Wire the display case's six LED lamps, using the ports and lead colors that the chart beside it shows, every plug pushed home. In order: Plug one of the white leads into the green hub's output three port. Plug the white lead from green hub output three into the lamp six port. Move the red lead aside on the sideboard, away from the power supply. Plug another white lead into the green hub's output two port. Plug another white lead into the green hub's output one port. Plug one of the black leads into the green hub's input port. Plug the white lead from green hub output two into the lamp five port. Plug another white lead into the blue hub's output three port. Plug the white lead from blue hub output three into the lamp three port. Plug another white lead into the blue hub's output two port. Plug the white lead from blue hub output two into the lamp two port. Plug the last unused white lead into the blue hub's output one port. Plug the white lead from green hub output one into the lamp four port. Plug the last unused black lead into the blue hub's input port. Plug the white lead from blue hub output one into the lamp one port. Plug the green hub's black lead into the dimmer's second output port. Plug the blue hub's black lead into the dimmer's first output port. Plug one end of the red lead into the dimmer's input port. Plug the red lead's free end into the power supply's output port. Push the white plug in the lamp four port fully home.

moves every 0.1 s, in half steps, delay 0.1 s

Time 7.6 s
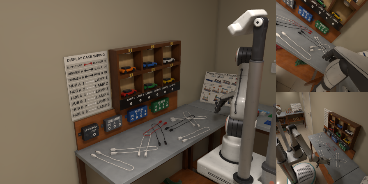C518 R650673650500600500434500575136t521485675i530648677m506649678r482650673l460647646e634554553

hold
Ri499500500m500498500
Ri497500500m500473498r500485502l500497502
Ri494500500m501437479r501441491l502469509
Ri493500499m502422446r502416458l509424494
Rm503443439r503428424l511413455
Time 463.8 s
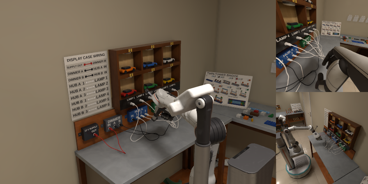C518 R526660610466587537574500567020t524538655i524595657m508562606r486557594l470555584e567611466

R500500502
hold
hold
hold
hold
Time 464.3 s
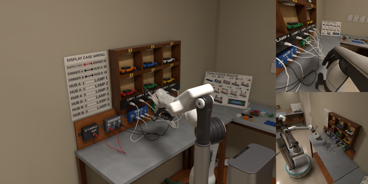C518 R526660611466587537574500567020t524538655i524595657m508562606r486557594l470555584e567611467

hold
hold
hold
hold
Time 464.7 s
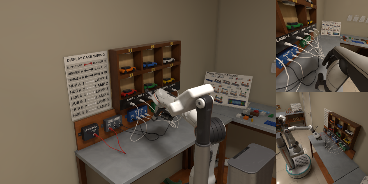C518 R526660611466587537574500567020t524538655i524595657m508562606r486557594l470555584e567611467

hold
hold
hold
hold
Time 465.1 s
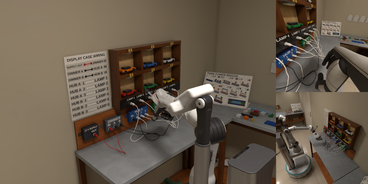C518 R526660611466587537574500567020t524538655i524595657m508562606r486557594l470555584e567611467

done
